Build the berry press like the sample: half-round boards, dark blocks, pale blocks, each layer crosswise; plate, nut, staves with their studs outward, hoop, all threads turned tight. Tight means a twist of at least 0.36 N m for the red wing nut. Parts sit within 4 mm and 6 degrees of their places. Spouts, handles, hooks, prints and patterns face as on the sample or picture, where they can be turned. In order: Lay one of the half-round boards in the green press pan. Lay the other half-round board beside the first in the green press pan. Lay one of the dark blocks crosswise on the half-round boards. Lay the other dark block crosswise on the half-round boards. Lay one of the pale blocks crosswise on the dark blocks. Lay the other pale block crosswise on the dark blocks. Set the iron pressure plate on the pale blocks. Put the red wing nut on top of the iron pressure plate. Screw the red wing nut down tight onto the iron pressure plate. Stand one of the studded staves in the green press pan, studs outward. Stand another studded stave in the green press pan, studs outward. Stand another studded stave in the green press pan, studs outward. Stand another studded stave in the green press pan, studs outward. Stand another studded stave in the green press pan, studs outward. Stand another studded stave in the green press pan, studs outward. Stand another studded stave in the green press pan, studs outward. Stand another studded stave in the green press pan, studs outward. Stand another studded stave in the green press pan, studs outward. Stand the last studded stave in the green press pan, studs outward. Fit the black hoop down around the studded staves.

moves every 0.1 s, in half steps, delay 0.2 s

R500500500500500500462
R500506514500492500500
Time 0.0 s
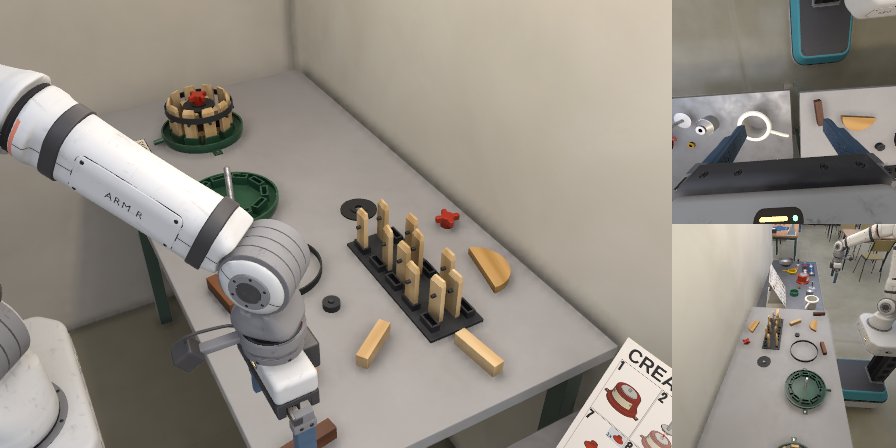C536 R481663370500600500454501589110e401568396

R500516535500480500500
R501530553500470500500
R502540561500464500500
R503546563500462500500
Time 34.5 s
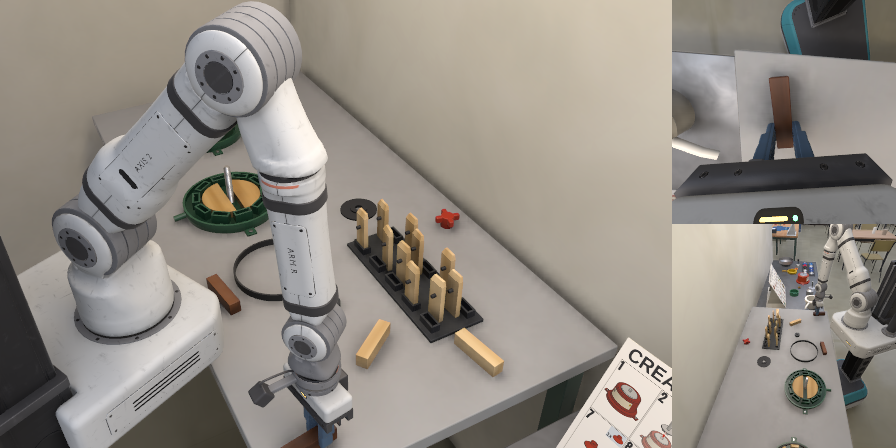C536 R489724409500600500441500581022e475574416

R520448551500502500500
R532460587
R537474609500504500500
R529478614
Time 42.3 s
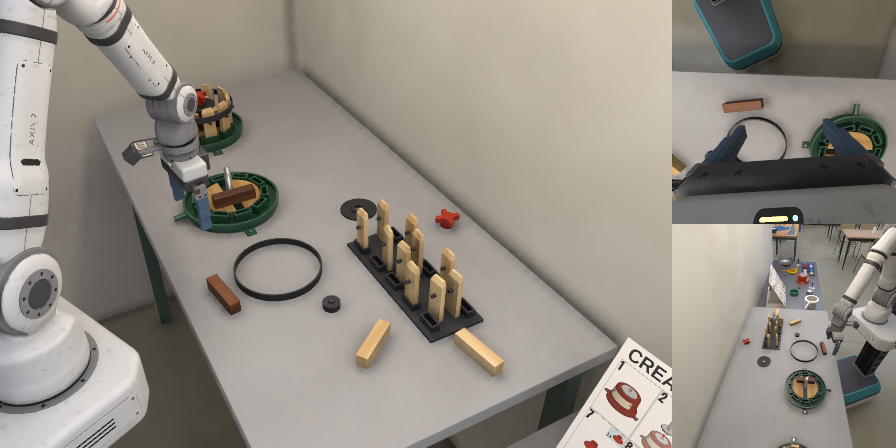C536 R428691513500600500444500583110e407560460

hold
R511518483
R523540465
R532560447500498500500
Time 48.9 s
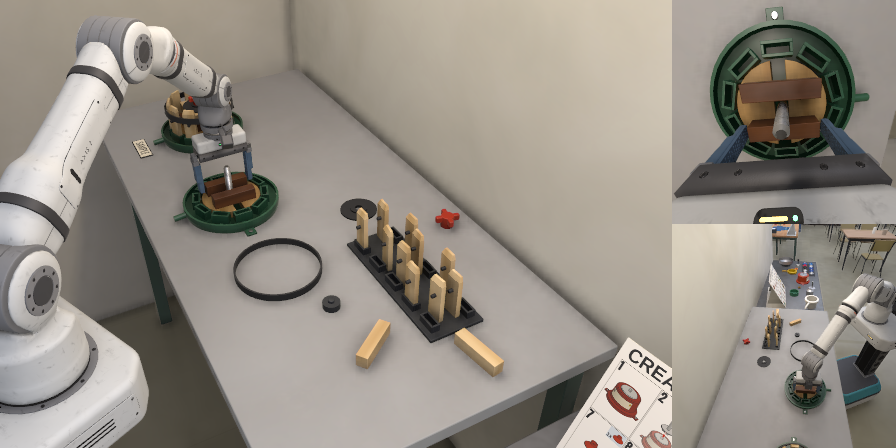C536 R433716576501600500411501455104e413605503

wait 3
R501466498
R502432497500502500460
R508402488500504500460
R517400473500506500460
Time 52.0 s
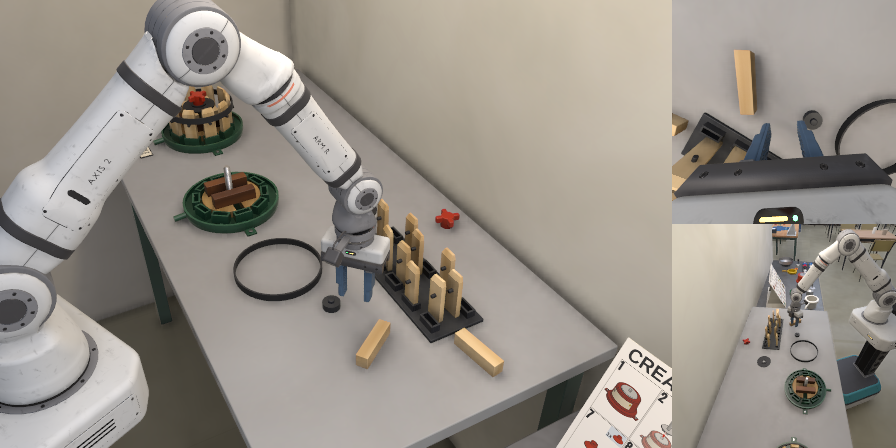C536 R507713474500600500407500537037e455581450

R529512459
hold
hold
hold
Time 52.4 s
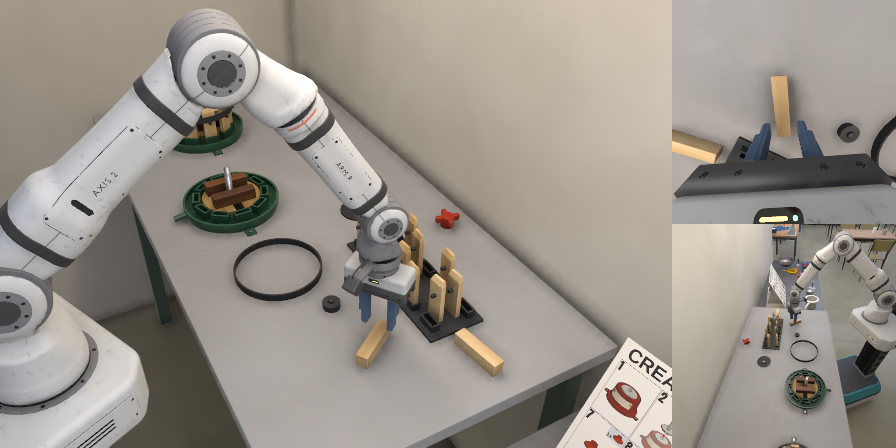C536 R515716462500600501411500546037e462584442

hold
R500516500500502500500
R502534501
R502540501
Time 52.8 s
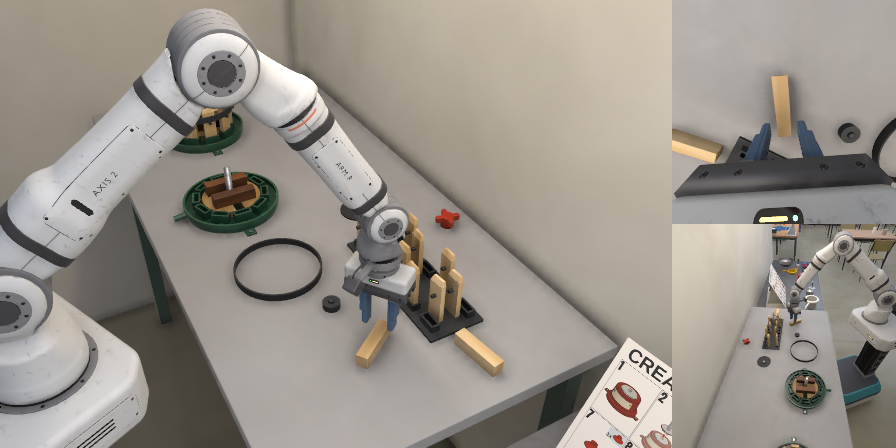C536 R515716462501600500411500546037e462584442

R500532500
R498518499
hold
hold
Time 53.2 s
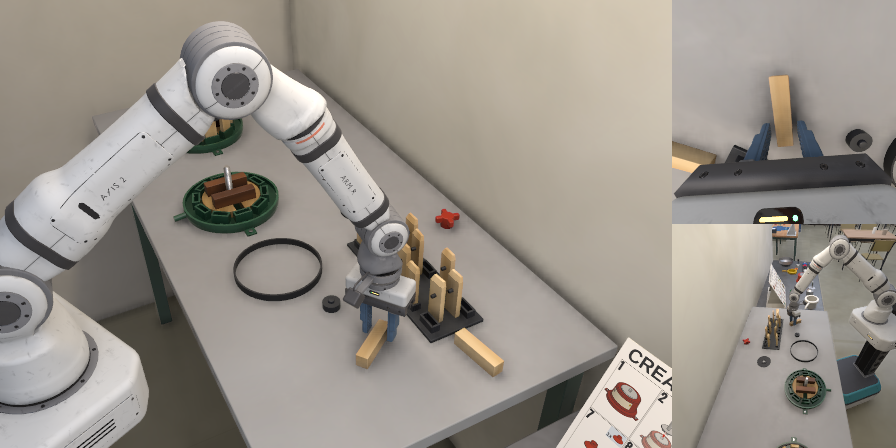C536 R515723462500600500412500547037e465589443

R500500500500500500477
hold
hold
hold
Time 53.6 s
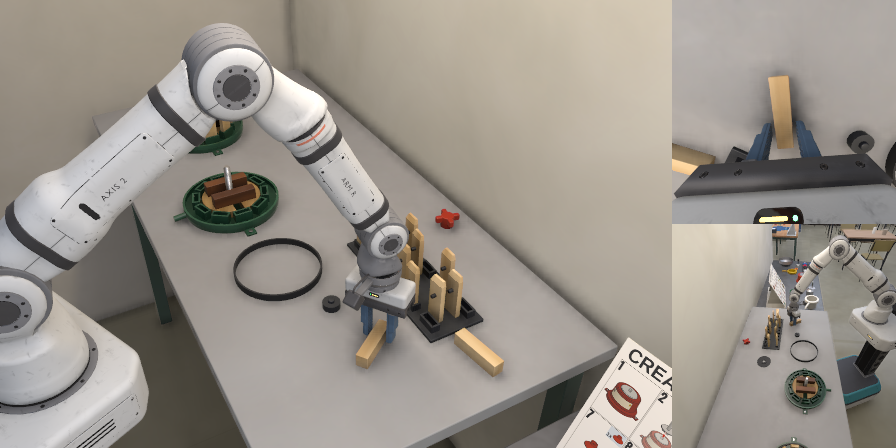C536 R515724462501600500412500547029e466589444

hold
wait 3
R498476503
R492452512500498500500
R473446542500490500500
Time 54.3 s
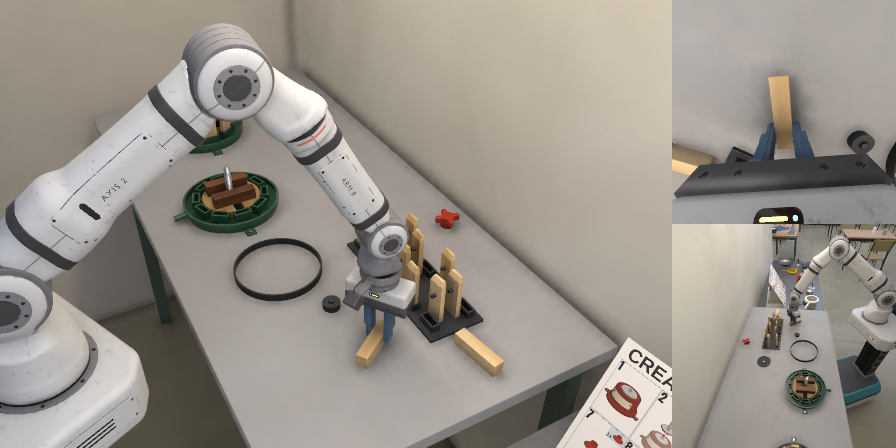C536 R515724462500600500412500547022e466590444

R451460573499482502500
R439472594499478502500
R438474596500478500500
R436476595500478500500
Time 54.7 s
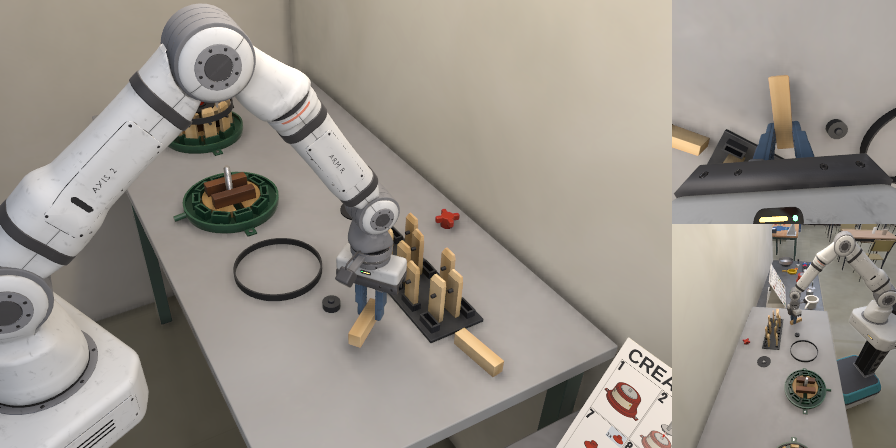C536 R512716468500600500410500543022e459583447

R438478596500478500500
R437480597500476500500
R438478596502476501500
R438476596502478501500
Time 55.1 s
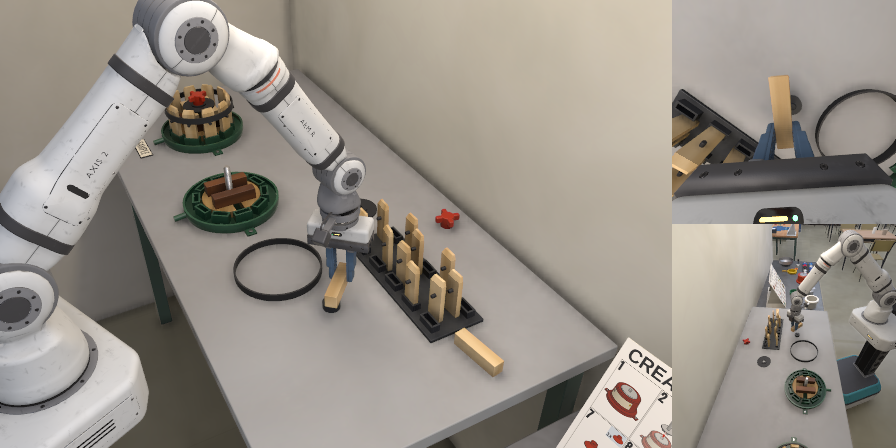C536 R497710490501600499404501527022e450580457

R438478596502478501500
R437480597500478500500
R436480595500476500500
R436480595502476501500
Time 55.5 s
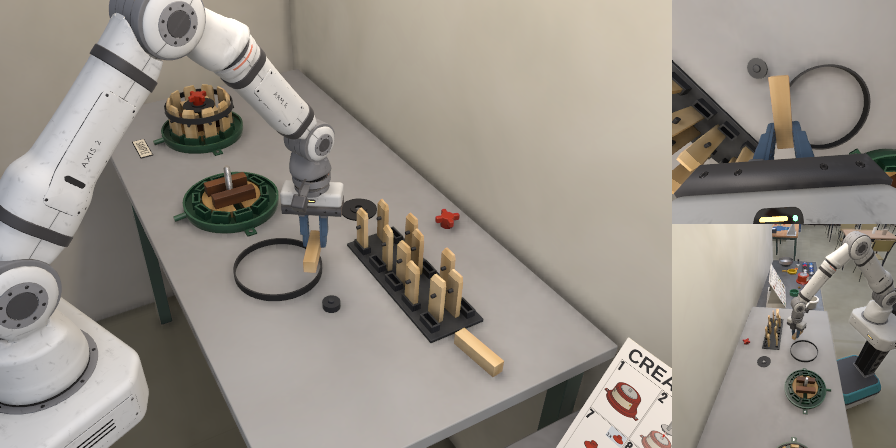C536 R485706509501600500401501511022e441579466

R438478596502478501500
R438478596502478501500
R438478596500478500500
R436480595500476500500
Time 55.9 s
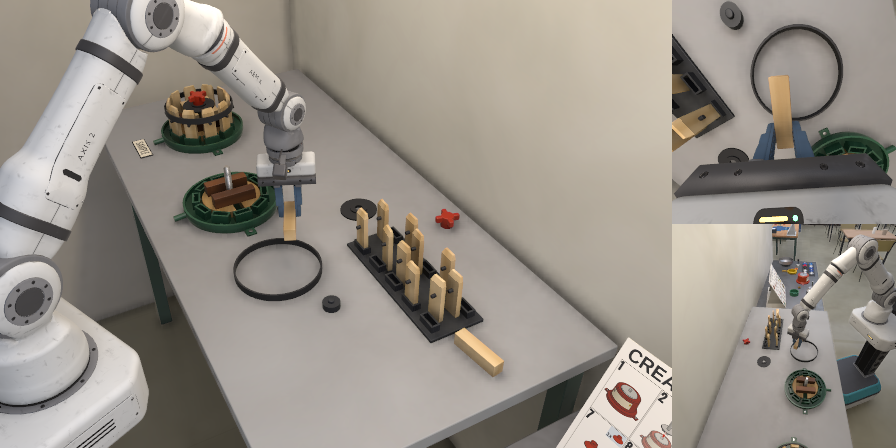C536 R472702529500600500400500494022e432580475

R437480597500478500500
R437480597502478501500
R438480596502478501500
R436480595502476501500
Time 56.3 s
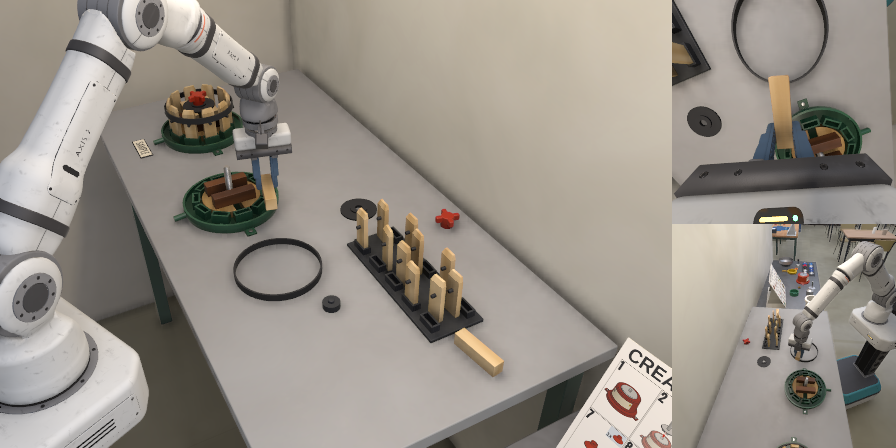C536 R459698549501600500402501478022e425584483

R436484595500476500500
R444500587500480500500
R452520574502482501500
R471548545
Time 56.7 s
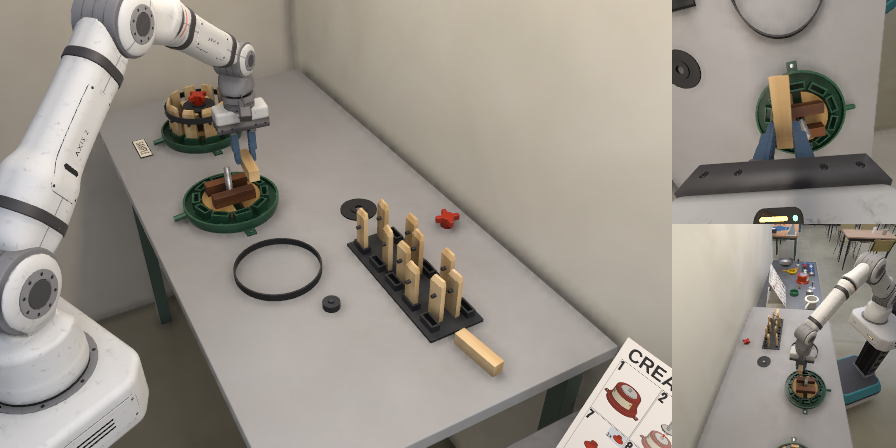C536 R446694568500600500407500463022e418591492

R489564517
R500548500
hold
hold
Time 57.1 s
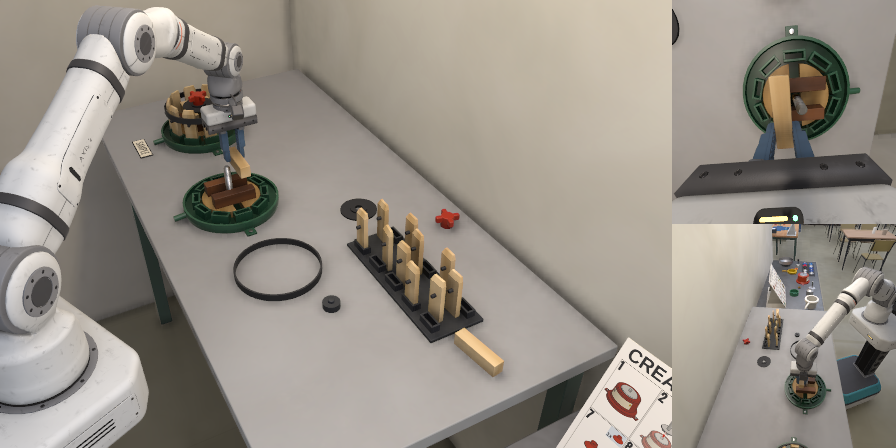C536 R440702579500600500411500455022e415601500

R498498499
hold
hold
hold
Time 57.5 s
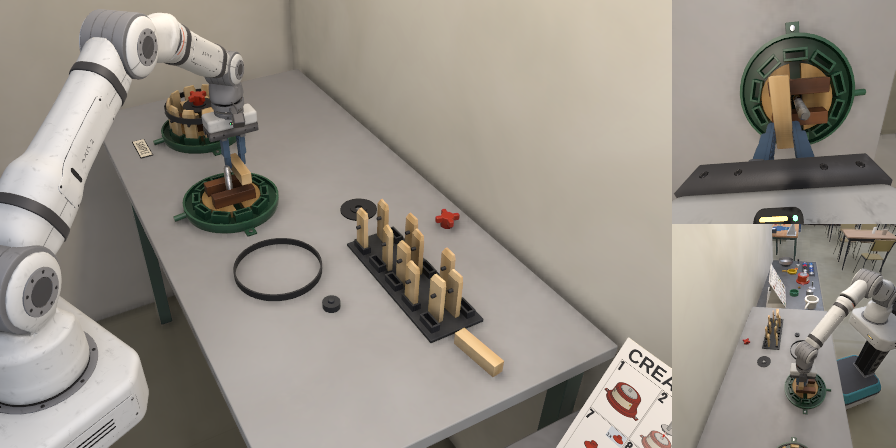C536 R440704578500600501411500455022e416602500

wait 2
R498514499
R497528501498498499500
R497530501
R499518502
R501508498
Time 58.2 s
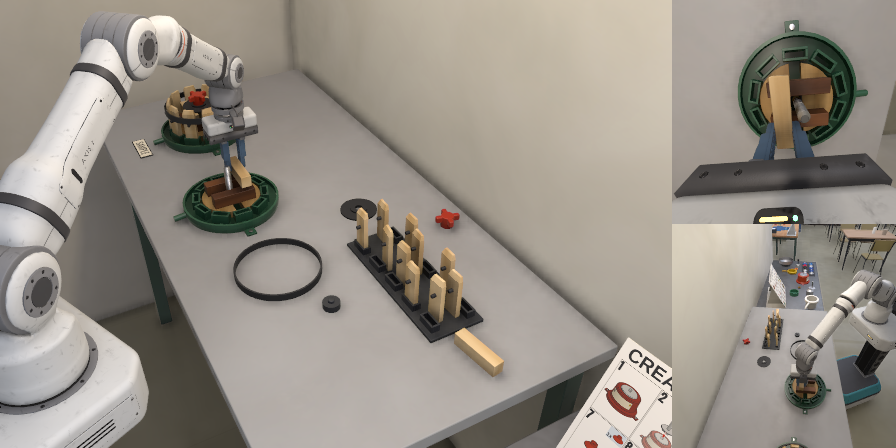C536 R439707578500600500411500455022e416604501

R501504498
hold
hold
R500500500500500500510
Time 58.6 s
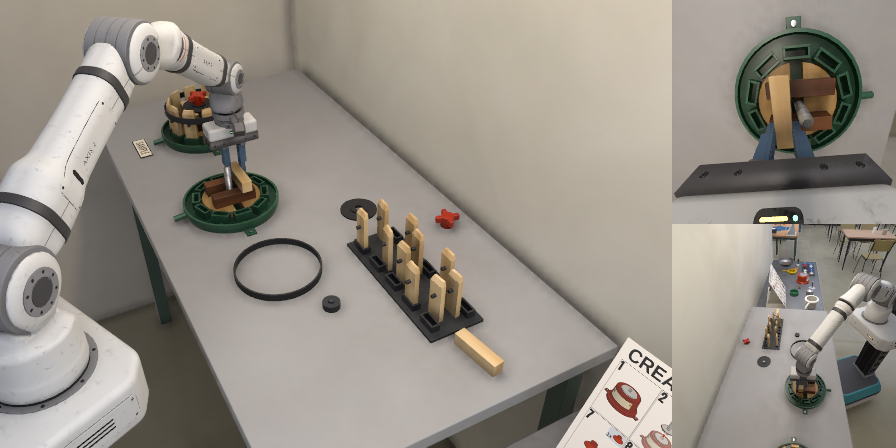C536 R439710579500600500411500455022e416605502

R500500500500500500508
hold
hold
hold
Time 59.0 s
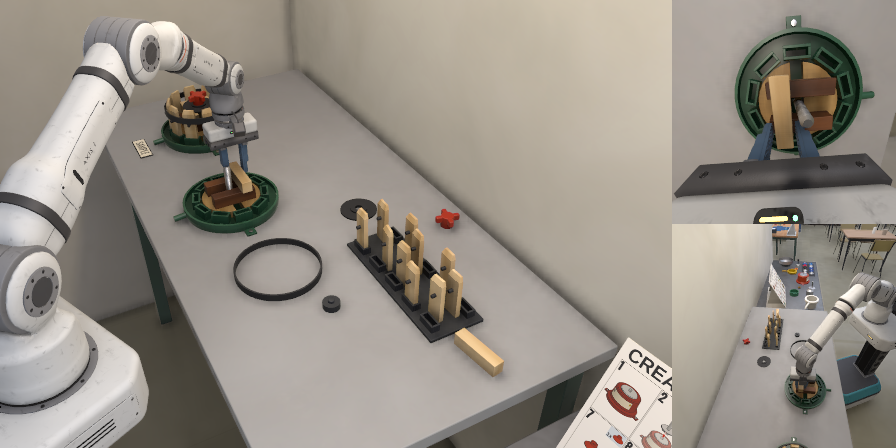C536 R440710579500600500411500455032e416605502

hold
hold
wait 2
R498466499
R502434497
